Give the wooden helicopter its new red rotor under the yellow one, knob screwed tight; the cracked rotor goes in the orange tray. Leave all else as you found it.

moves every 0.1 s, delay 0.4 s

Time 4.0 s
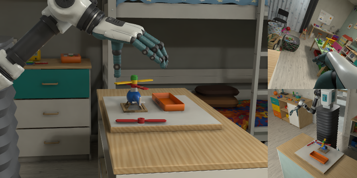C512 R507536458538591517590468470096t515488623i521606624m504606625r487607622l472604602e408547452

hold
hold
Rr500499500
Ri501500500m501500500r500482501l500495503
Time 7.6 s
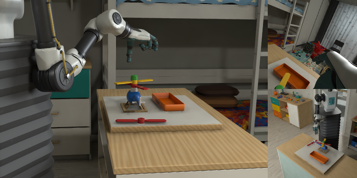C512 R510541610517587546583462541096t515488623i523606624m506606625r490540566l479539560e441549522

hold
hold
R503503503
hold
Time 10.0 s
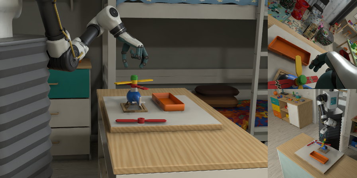C512 R503555625500600500600500499044t515518624i524577625m506577625r490541566l479539559e441541567

R499503503
R499504504
Rr500500499
R500502503
hold
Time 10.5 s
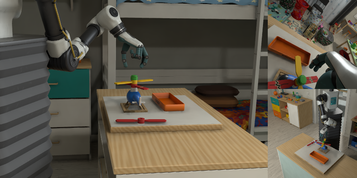C512 R503555625500600500600500499050t515514624i524579625m506580625r490540567l479539560e441541567

hold
R500504502500506500500t500501500m500499500
R500506502500512500500t500506500i500497500m500497500r500500499l500500499
R501509502500519500500t500501500i500499500m500499500r500501500l499500500
R501511502499525500500r500500501
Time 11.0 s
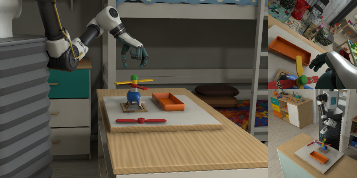C512 R503555626500600500600500499051t515514624i524579625m506580625r490540566l479539559e441541567

R501512502499528500500r500500501l500500501
R501512501500527500500
R501510501500522500500
R501507502500515500500
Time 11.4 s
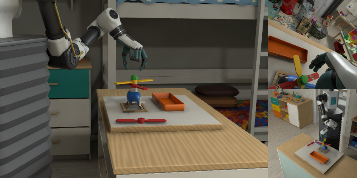C512 R504558626500600500598500478046t515517625i524578625m506578625r490540566l479539559e441540570

R501504502500508500500
hold
hold
hold
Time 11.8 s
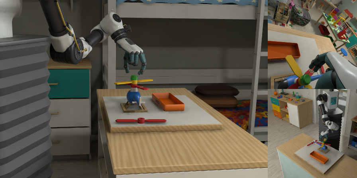C512 R504561626500600500584500446048t515515624i524578625m506578625r490540566l479539560e443536576

R499506502t500512500i500488500m500488500
R499511502
R499513502t500512500i500488500m500487500
R499512503t500509500m500494500
R499508503t500504500i500495500m500495500
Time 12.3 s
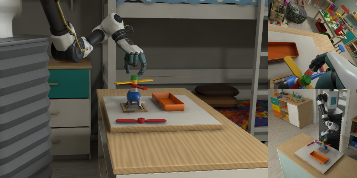C512 R504562626500600500581500442047t515516625i524578625m506578625r490540566l479539560e444535577

R499506502t501507498i499496499m500496498r500500499l500500499
Rt501509497i499495498m500495497r500500498l500500498
Rt501510497r500500497
Rt501511497m500495498l501501498
